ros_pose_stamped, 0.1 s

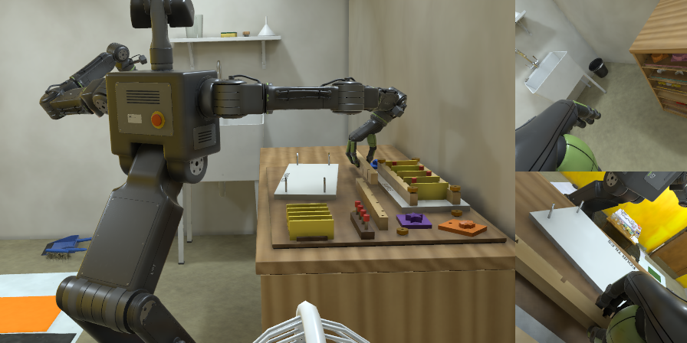R 442 -442 72, 0 0 -100, -58 81 0, 15, tips 16 30 124, 22 60 126, 4 59 125, -12 58 122, -27 57 109. L 427 434 238, 0 0 -100, -100 0 0, 96, tips 15 12 123, 21 -106 124, 4 -106 125, -13 -107 122, -28 -104 102. Base. Camera -1314 -1103 445, 84 50 -21, 51 -86 -3
right_pose: {position: {x: 0.4423, y: -0.4417, z: 0.0717}, orientation: {x: 0.307, y: -0.952, z: 0.000, w: 0.001}}
right_gripper: {position: 0.0147}
right_thumb: {thumb_x: 0.0156, thumb_y: 0.0302, thumb_z: 0.1244}
right_index: {index_x: 0.0215, index_y: 0.0604, index_z: 0.1255}
right_middle: {middle_x: 0.0039, middle_y: 0.0594, middle_z: 0.1246}
right_ring: {ring_x: -0.0121, ring_y: 0.0577, ring_z: 0.1216}
right_little: {little_x: -0.0272, little_y: 0.0575, little_z: 0.1090}
left_pose: {position: {x: 0.4271, y: 0.4342, z: 0.2377}, orientation: {x: 0.707, y: -0.707, z: -0.001, w: 0.001}}
left_gripper: {position: 0.0960}
left_thumb: {thumb_x: 0.0150, thumb_y: 0.0120, thumb_z: 0.1231}
left_index: {index_x: 0.0211, index_y: -0.1056, index_z: 0.1242}
left_middle: {middle_x: 0.0040, middle_y: -0.1062, middle_z: 0.1253}
left_ring: {ring_x: -0.0126, ring_y: -0.1069, ring_z: 0.1215}
left_little: {little_x: -0.0282, little_y: -0.1044, little_z: 0.1022}
base: {forward: 0.0000, left: 0.0000, turn_left: 0.000}

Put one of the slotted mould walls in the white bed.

right_pose: {position: {x: 0.4379, y: -0.4355, z: 0.0919}, orientation: {x: 0.301, y: -0.954, z: -0.002, w: 0.002}}
right_gripper: {position: 0.0000}
right_thumb: {thumb_x: 0.0159, thumb_y: 0.0516, thumb_z: 0.1172}
right_index: {index_x: 0.0200, index_y: 0.0466, index_z: 0.1207}
right_middle: {middle_x: 0.0042, middle_y: 0.0551, middle_z: 0.1227}
right_ring: {ring_x: -0.0120, ring_y: 0.0543, ring_z: 0.1201}
right_little: {little_x: -0.0273, little_y: 0.0582, little_z: 0.1090}
left_pose: {position: {x: 0.4269, y: 0.4343, z: 0.2376}, orientation: {x: 0.707, y: -0.707, z: 0.000, w: 0.001}}
base: {forward: -0.0002, left: -0.0001, turn_left: 0.000}
